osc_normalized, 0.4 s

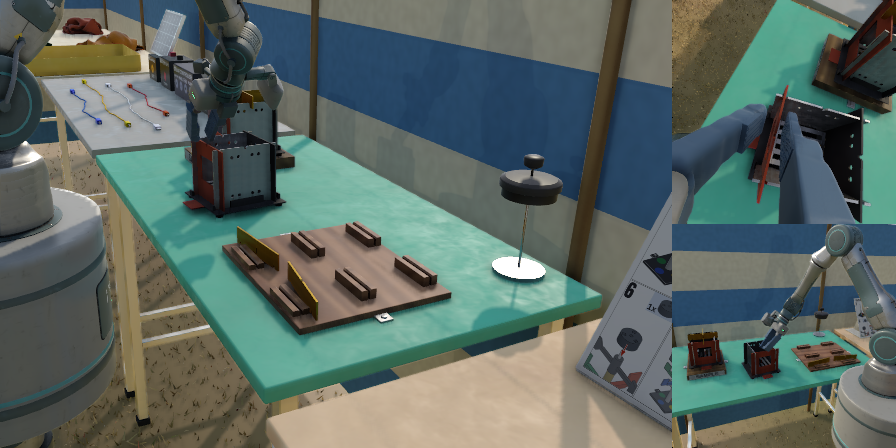R 390 420 1011, -17 60 -78, 96 27 0, 22. Camera 194 -995 1369, 30 88 -37, 95 -32 3

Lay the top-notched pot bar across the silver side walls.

[0.082, -0.538, 0.098, 0.002, -0.004, -0.058, 0.51]
